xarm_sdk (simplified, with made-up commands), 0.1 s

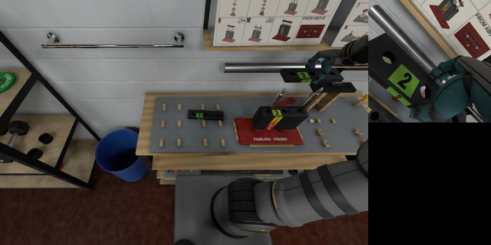R 463 -288 394, 0 1 -100, 100 0 0, 49, tips 12 10 105, 18 70 105, 4 72 105. Base. Head 0 57. Camera 11 156 787, 54 0 -84, 0 -100 0
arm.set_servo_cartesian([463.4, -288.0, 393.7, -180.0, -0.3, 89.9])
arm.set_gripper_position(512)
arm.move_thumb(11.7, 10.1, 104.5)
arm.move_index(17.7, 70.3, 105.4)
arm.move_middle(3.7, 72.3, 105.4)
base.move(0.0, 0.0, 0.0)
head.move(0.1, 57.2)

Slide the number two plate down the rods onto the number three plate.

arm.set_servo_cartesian([457.2, -287.4, 389.6, -179.9, 0.1, 89.4])
arm.set_gripper_position(358)
arm.move_thumb(16.2, 51.3, 89.5)
arm.move_index(17.6, 43.5, 99.4)
arm.move_middle(3.7, 54.3, 101.6)
base.move(0.0, 0.1, 0.0)
